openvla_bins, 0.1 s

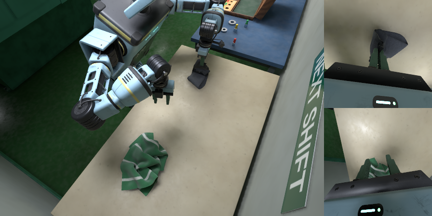R -1 -32 901, 5 57 82, 98 11 -14, 45. L 234 -263 1158, 3 61 79, -37 74 -56, 4. Base. Camera 1730, -5 -57 -82

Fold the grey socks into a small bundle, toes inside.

128 128 128 128 128 128 104 122 142 127 130 129 127 0 128 128 128
